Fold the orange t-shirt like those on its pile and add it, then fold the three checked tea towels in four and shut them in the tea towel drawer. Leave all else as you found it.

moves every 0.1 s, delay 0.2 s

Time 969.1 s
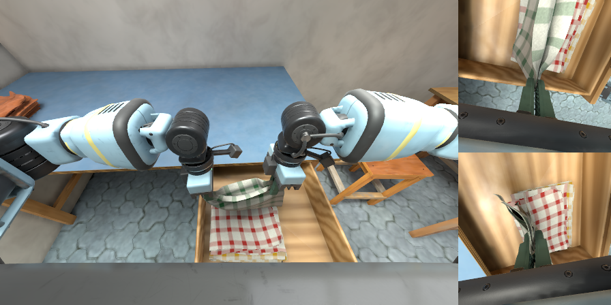C552 R532602297494599486508486401005e609540287 L485602293508599486508486401004e405551293 E500552

R500496512514500501500 L499496512514500501500e500489501
R499497512514500501500e505510497 L499496512514500502500
R499498510512500501500e503528497 L499497511512500502500
R500499507509500501500e503531496 L500499508509500501500
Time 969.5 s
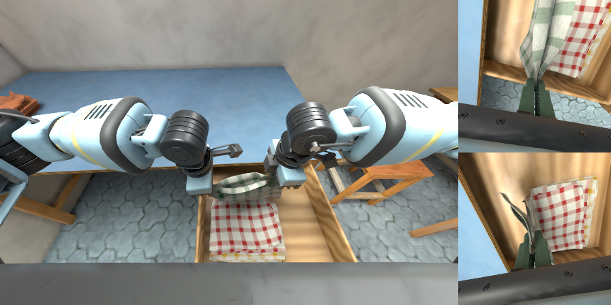C552 R531600302493600506508507401005e610538285 L485600298507599507508507401004e404547294 E500552

R500499505506501501500e501520497 L500499505505500500500
L500500502502500500500
R500500500
hold
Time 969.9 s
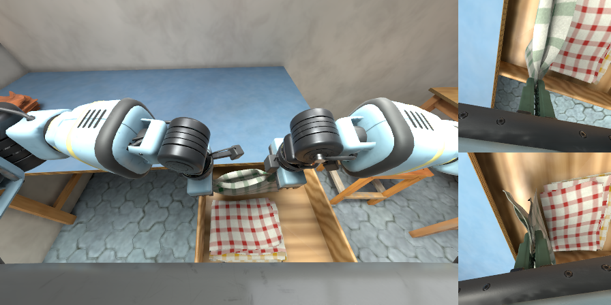C552 R531599306491598520508520402005e611548284 L485599302506598521508520402004e405545294 E500552

hold
hold
hold
hold
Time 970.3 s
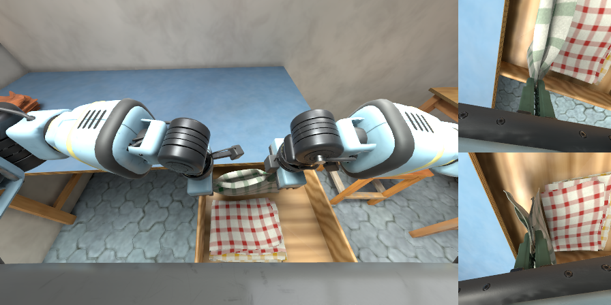C552 R531599306491598520507521402005e611549284 L485599302506598521508521402004e405545294 E500552

hold
hold
hold
hold
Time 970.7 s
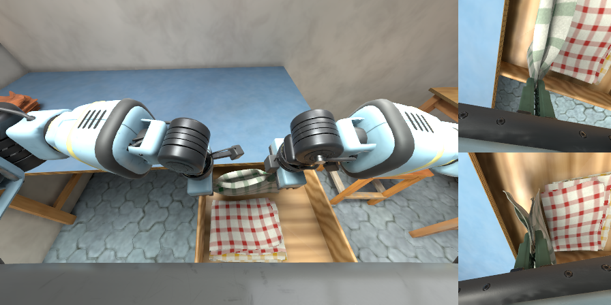C552 R531599306491598520507521402005e611549284 L485599302506598521508521402004e405545294 E500552

hold
hold
hold
hold
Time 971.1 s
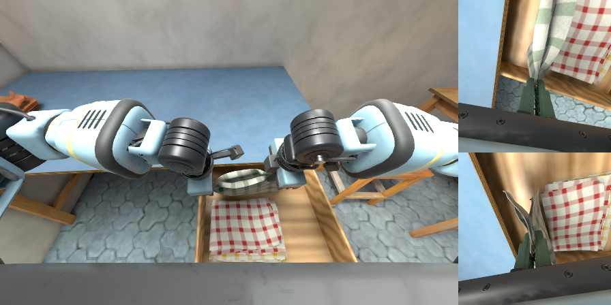C552 R531599306491598520507521402005e611549284 L485599302506598521508521402004e405545294 E500552

hold
hold
hold
hold
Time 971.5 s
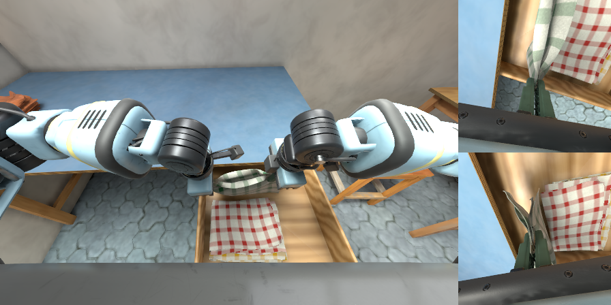C552 R531599306491598520507521402005e611549284 L485599302506598521508521402004e405545294 E500552

hold
R500504498e500507499 L500503498
R500509496501500500500e501515497 L500507496501500500500
R501512492502499500500e499523495 L500511493502500500500
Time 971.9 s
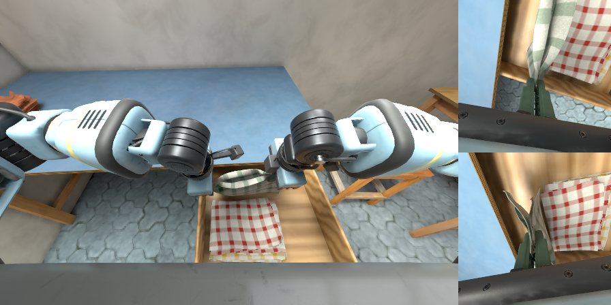C552 R531599306491598520507521402005e611549284 L485599302506598521508521402004e405545294 E500552

R501512489e500529493 L500512490
R501512487502500500500e499534491 L501512486501500501500
R502510485e499534489 L501509485502500501500
R502508484e498531488 L501508483
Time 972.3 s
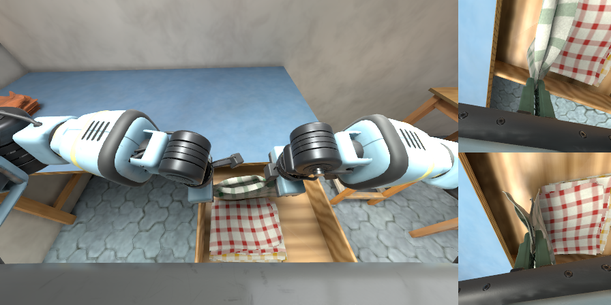C552 R531603302491597522508522403005e612558282 L485603299506597523508522403004e405548294 E500552

R502507483e497528488 L501507482500499500500
R502507482499500499500e497525489 L502507482499499500500
R502507482e497523489 L502507482498500500500
R501508484e498521489 L501508484
